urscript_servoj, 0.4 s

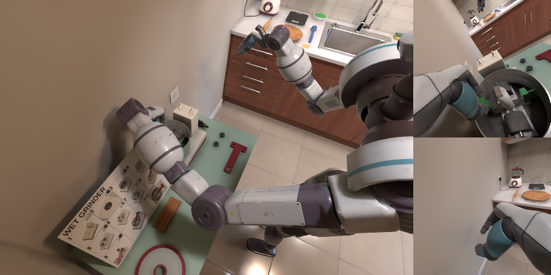R joints 9 35 28 129 13 -92 84, 547 -587 369, 64 10 -77, 17 -99 1, 17, tips 21 32 153, 23 84 155, 8 55 93. L joints 62 12 -36 68 67 -87 -55, 778 -16 225, 0 0 -100, -4 100 0, 5, tips 21 -38 153, 24 -73 155, 9 -56 79. Torso joints 552. Base. Camera 384 512 1030, 16 -56 -81, -94 -34 4
servoj([0.1608, 0.6082, 0.4900, 2.2499, 0.2216, -1.5992, 1.4664]) # right
rq_move(218) # right
set_thumb([0.021, 0.032, 0.153]) # right
set_index([0.023, 0.084, 0.155]) # right
set_middle([0.008, 0.055, 0.093]) # right
servoj([1.0879, 0.2007, -0.6201, 1.1901, 1.1669, -1.5164, -0.9663]) # left
rq_move(243) # left
set_thumb([0.021, -0.038, 0.153]) # left
set_index([0.024, -0.073, 0.155]) # left
set_middle([0.009, -0.056, 0.079]) # left
set_torso([0.552])
set_base([0.000, 0.000, 0.0000])

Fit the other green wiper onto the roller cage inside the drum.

rq_move(219) # right
set_index([0.022, 0.085, 0.155]) # right
set_middle([0.008, 0.055, 0.092]) # right
servoj([1.0790, 0.1996, -0.6223, 1.1850, 1.1634, -1.5064, -0.9745]) # left
rq_move(255) # left
set_thumb([0.022, -0.055, 0.148]) # left
set_index([0.027, -0.055, 0.149]) # left
set_base([0.000, 0.000, -0.0001])
